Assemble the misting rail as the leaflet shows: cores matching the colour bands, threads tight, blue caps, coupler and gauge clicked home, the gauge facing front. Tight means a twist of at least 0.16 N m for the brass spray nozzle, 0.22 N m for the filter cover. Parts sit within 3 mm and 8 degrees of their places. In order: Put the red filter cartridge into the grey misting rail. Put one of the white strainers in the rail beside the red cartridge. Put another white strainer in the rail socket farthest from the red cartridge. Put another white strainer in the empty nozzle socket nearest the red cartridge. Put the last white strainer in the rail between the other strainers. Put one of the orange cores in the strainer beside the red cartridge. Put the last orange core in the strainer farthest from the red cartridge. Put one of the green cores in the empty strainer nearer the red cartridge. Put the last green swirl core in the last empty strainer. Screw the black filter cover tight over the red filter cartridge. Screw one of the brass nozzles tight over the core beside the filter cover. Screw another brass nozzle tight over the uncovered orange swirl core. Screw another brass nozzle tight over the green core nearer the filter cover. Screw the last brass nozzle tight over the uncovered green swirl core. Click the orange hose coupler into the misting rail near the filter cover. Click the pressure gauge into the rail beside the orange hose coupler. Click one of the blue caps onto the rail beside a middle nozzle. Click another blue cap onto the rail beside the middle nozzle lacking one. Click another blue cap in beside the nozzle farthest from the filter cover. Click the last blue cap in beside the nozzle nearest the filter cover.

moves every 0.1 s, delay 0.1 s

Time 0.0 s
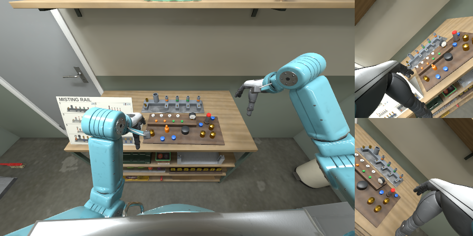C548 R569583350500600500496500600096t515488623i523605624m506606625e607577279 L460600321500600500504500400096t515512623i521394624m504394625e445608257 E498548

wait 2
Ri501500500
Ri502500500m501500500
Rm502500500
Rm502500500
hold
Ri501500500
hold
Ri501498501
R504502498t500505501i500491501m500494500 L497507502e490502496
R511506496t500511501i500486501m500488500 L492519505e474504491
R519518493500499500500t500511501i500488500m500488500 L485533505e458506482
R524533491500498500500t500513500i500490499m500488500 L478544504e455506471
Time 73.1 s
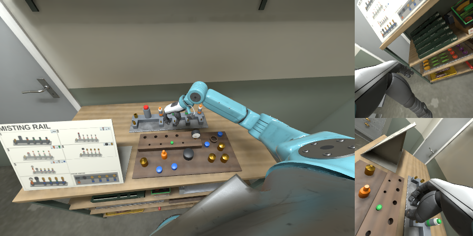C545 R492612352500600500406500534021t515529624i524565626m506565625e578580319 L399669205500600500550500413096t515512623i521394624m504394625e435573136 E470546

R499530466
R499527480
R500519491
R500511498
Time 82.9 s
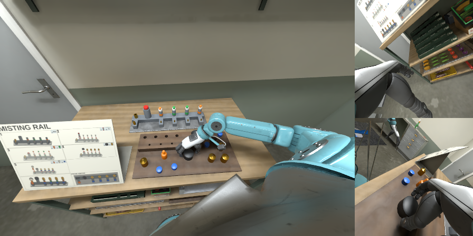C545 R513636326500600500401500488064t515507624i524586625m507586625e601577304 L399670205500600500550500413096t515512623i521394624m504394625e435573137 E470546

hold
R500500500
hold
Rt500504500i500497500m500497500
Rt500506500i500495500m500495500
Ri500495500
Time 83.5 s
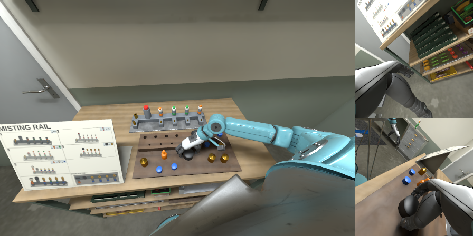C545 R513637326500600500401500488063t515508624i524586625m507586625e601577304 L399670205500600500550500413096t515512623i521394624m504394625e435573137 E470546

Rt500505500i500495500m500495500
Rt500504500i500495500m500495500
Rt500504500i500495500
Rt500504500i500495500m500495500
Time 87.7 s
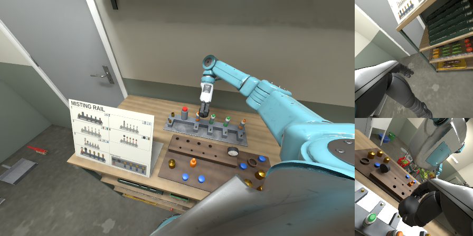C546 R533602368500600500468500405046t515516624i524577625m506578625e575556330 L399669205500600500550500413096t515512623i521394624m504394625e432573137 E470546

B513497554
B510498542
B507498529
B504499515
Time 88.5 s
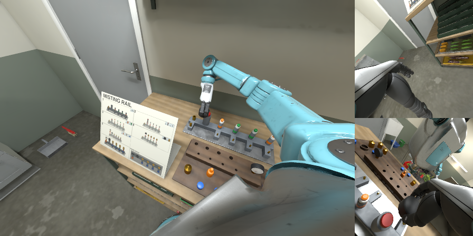C545 R533602368500600500468500405046t515516624i524577625m506578625e572556333 L399669205500600500550500413096t515512623i521394624m504394625e435573136 E470546

hold
R505494505500496500500e498489503
R511488509500492500500e497475506
R518492515500487500500e490470508
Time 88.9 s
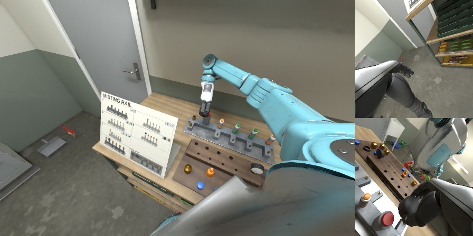C545 R535600369500600500472500404046t515516624i524577625m506578625e572555334 L399669205500600500550500413096t515512623i521394624m504394625e435573136 E470546

R521501518500485500500e483475507
R517509514500487500500e482488506
R510514508501490500500
R504514503
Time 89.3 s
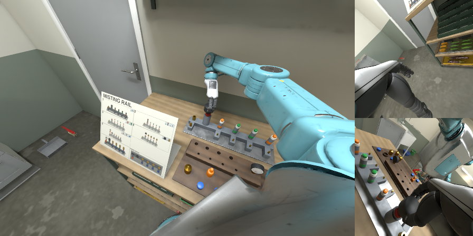C545 R542601375500600499490499400046t515516624i524577625m506578625e566545337 L399669205500600500550500413096t515512623i521394624m504394625e435573136 E470546

R501509501
R500504500
hold
hold
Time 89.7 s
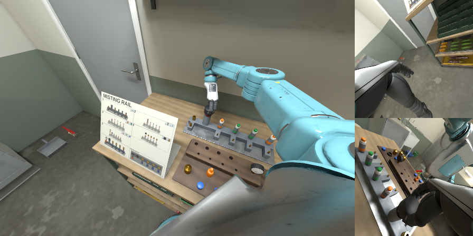C545 R543605376500600500493500400046t515516624i524577625m506578625e564547337 L399669205500600500550500413096t515512623i521394624m504394625e435573136 E470546

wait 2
R499502501
R499504501499500499500
R499507500
R500509500
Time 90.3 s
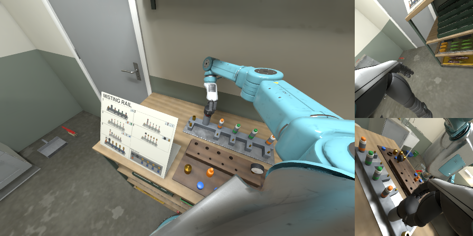C545 R542606376500600500493500400046t515516624i524577625m506578625e563547337 L399669205500600500550500413096t515512623i521394624m504394625e435573136 E470546

R501510500
R500510500
R500508500
R500505500
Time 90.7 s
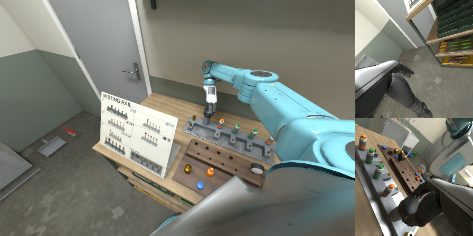C545 R542609376501600499493499400046t515516624i524577625m506578625e561549337 L399669205500600500550500413096t515512623i521394624m504394625e435573136 E470546

hold
hold
hold
R500500500t502519496i499490498m500491498
R500501500500502500500t502526494i499487498m500488497
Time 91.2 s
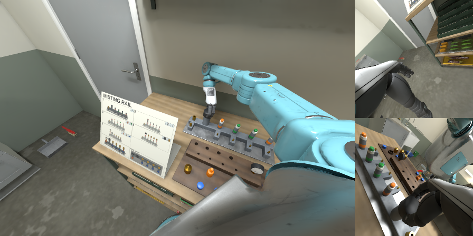C545 R542611376501600499493499400046t514516624i524577625m506578625e561550337 L399669205500600500550500413096t515512623i521394624m504394625e435573136 E470546

R500501500500513500500m500487497
R500501500500527500500t502527494i499486498m500486497
R500501500500541500500t503527494
R500501500500551500500e550500485
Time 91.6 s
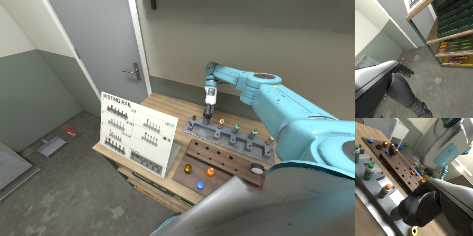C545 R542611376501600499467500405045t514516624i524576625m507577625e564551336 L399670205500600500550500413096t515512623i521394624m504394625e435573136 E470546

R500501500501556500500i498486497
R501501500500557501500
R501501500500557501500
R500501500500556500500
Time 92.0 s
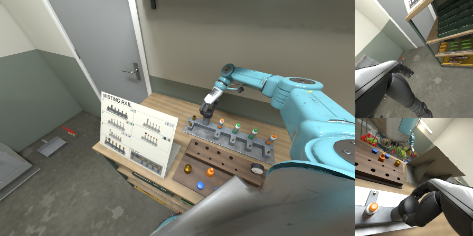C545 R542611376500600499410500457045t514516624i524576625m507577625e586550329 L399669205500600500550500413096t515512623i521394624m504394625e435573136 E470546

R500501500501553500500
R501501500501551500500
R501501500501545501500
R501501500500539501500
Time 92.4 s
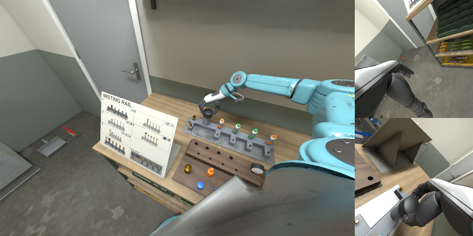C545 R542611376501600500405501531045t514516624i524576625m507577625e604546316 L399669205500600500550500413096t515512623i521394624m504394625e435573136 E470546

R500501500500535500500t504528493
R500501500500534500500
R500501499500535500500
R500501499500535500500
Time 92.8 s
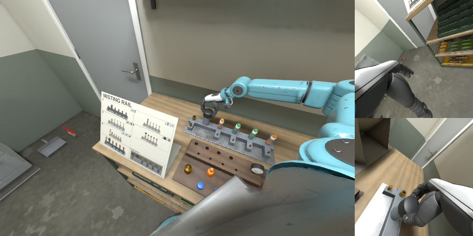C545 R542611376500600500432500574045t515516624i524576625m507577625e609543311 L399669205500600500550500413096t515512623i521394624m504394625e435573136 E470546

R500501500500537500500
R499501500500543500500e490504512
R499501500500550500500
R499501501500554500500
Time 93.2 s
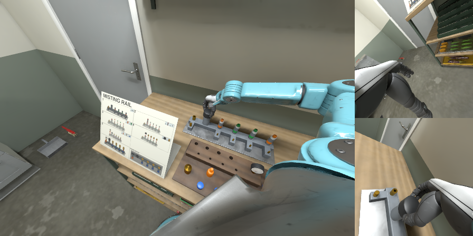C545 R542611376500600500475500597045t515517624i524577625m507577625e607544313 L399669205500600500550500413096t515512623i521394624m504394625e435573136 E470546

R500500501500556500500
R500500501500556500500
R500500501500557500500e457513528
R500500501499557499500
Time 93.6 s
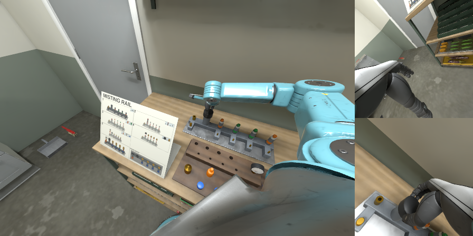C545 R542611376499600501560500580045t515516624i524576625m507577625e595549323 L399669205500600500550500413096t515512623i521394624m504394625e435573136 E470546

R500500501499557499500
R500500501499557500500e458505518
R500500500499557500500e461493516
R500500500499556499500e462487515
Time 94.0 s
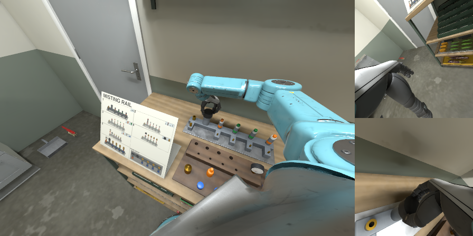C545 R542612376500600501599500511045t514516624i524576625m507577625e578554332 L399669205500600500550500413096t515512623i521394624m504394625e435573137 E470546

R500500500499553499500e469487510
R500499500500534500500
hold
R500499500500503501500t506528494m499486496
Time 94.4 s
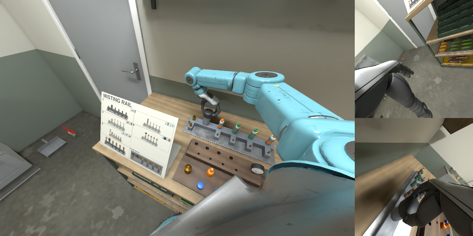C545 R542612376501600501588499453045t514516624i524576625m507577625e566549336 L399669205500600500550500413096t515512623i521394624m504394625e435573136 E470546

hold
hold
R500500501499499500500t503521496i499490498m500490497
Rt501507499i500497499m500497499e498494501
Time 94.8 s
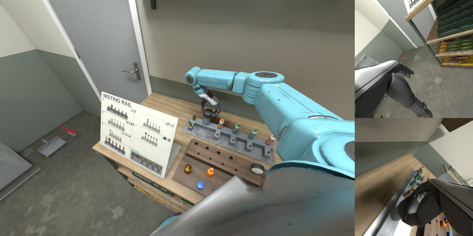C545 R542612376501600501588500452045t516516624i524576625m506577625e566549336 L399669205500600500550500413096t515512623i521394624m504394625e435573136 E470546

Rt499500500i500501500m500501500
R500500501500499501500t499499500i500501500m500501500
R499500500500496501500t500498500i500502500m500502500e501494501
R499500500500490500500t500498500i500502500m500502500e502490501
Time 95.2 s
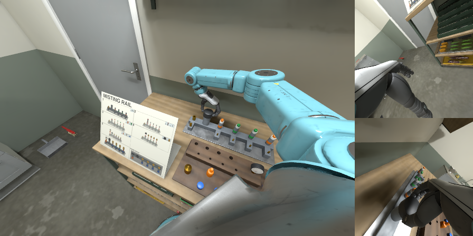C545 R542612376501600501589500453049t514514624i524577625m506579625e565548336 L399669205500600500550500413096t515512623i521394624m504394625e435573136 E470546

R499499500499472500500t501494500i500505500m500506500
R499500500499453500500i500506500m501506500e521488496
R499500499500442500500t500496500m501504500
R498500499500440500500t500499500
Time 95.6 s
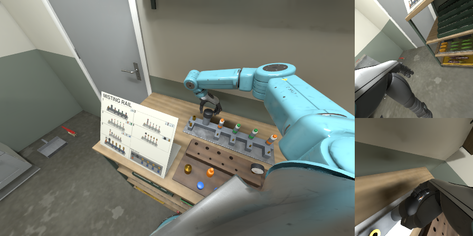C545 R542612376501600501600499501060t515509624i524583625m506584625e570544336 L399669205500600500550500413096t515512623i521394624m504394625e435573136 E470546

R498500499500441500500
R499500499500441500500t500501500
R499500498500440501500
R500500498499440501500
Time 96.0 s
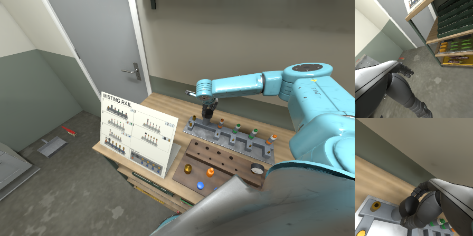C545 R541612376500600501563499577061t515509624i524584625m507585625e587541329 L399669205500600500550500413096t515512623i521394624m504394625e435573136 E470546

R500500498500441500500
R500500499500442500500
R501500500500449501500
R502499500500457502500
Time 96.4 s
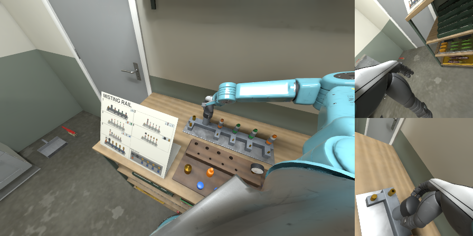C545 R541612375501600500493500600060t515509624i524584625m507585625e604541317 L399669205500600500550500413096t515512623i521394624m504394625e435573136 E470546

R501500500500461501500
R501500501500464501500
R501500501500467501500
R502500501500468500500
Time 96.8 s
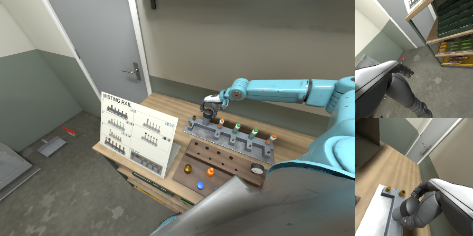C545 R541612375500600500438500579060t515509624i524584625m507585625e609540311 L399669205500600500550500413096t515512623i521394624m504394625e435573136 E470546

R501500501500467500500
R500499501500465500500e489498513
R500500500500463500500
R500499500501460501500
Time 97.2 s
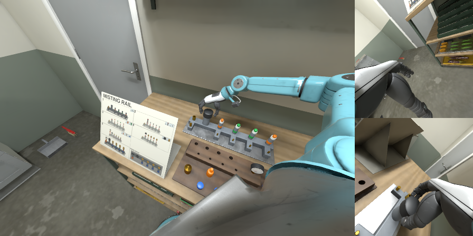C545 R542612375500600500406500535060t515509624i524584625m507585625e606541314 L399670205500600500550500413096t515512623i521394624m504394625e435573136 E470546

R500500500500453500500
R500500501500445500500
R499500501500440500500
R500500500500439500500
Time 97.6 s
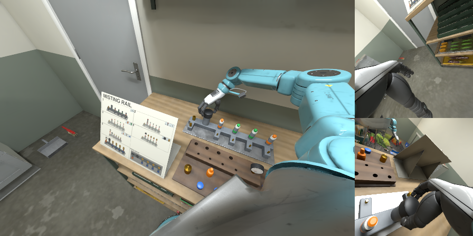C545 R542612375499600500406499465060t515509624i524584625m507585625e594543324 L399670205500600500550500413096t515512623i521394624m504394625e435573136 E470546

R500500500500440499500
R500500500500440499500e438502521
R500501501501440498500
R500499502501443498500
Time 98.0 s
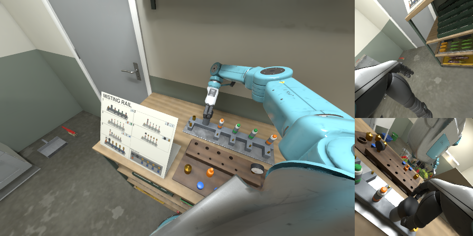C545 R542612375498600500466499406060t515509624i524584625m507585625e570546336 L399669205500600500550500413096t515512623i521394624m504394625e435573136 E470546

R500499501500463498500
hold
hold
hold
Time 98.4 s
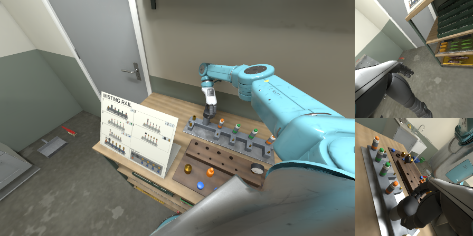C545 R542611376499600499509499400060t515509624i524584625m507585625e559546338 L399669205500600500550500413096t515512623i521394624m504394625e435573136 E470546

Rt500503500i500497500m500497500
Rt500505500i500494500m500495500
hold
R501501500501501500500t500504500i500495500m500495500
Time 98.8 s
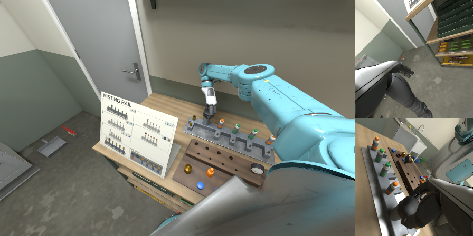C545 R542611376500600500509500400056t515511624i524582625m507582625e559546338 L399669205500600500550500413096t515512623i521394624m504394625e435573136 E470546

Rt500499500i500495500m500495500
R500500500500503500500t500499500i500495500m500495500
R500500500500511500500i499500500m500495500
R500500501500521500500t501510499i499497500m499496499
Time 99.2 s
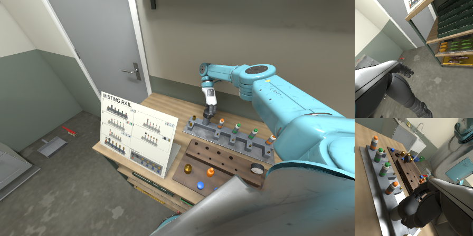C545 R542611376500600500507500400050t515512624i524577625m507577625e560546338 L399669205500600500550500413096t515512623i521394624m504394625e435573136 E470546

R501500501500537500500t501520497i499492499m499492498e521498497
R500501501500551500500t502528495i499487498m499488496
R500500500500557501500t501525495m500487496
R500500500500559501500t502526494i498485497m500485495e560493478
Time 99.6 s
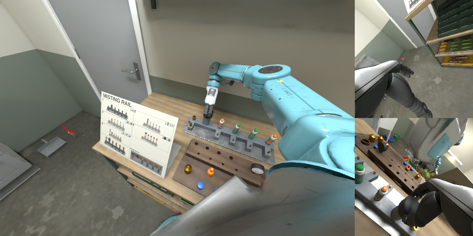C545 R542611376501600500449501414046t515516624i524576625m506577625e569545336 L399669205500600500550500413096t515512623i521394624m504394625e435573136 E470546

R501500500500559500500m500485496
R501500500500559500500
R501500500501557501500
R501500500501554501500
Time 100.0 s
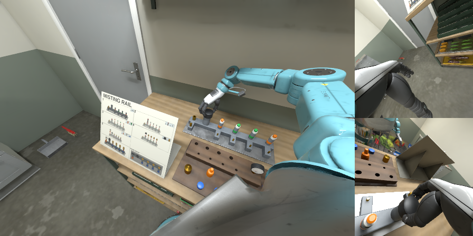C545 R542612376501600500402501481045t515516624i524576625m507577625e592542326 L399669205500600500550500413096t515512623i521394624m504394625e435573136 E470546

R501500500501548501500
R501500499500540500500
R501500499500536500500
R501500499500534500500
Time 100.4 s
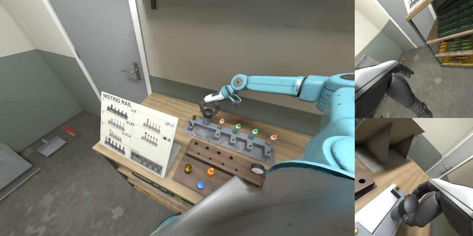C545 R542612376501600500408501539045t515516624i524576625m507577625e606541315 L399669205500600500550500413096t515512623i521394624m504394625e435573136 E470546

R501500499501533500500
R501500499500533500500
R501500498500534500500
R501500499500538499500e496497507
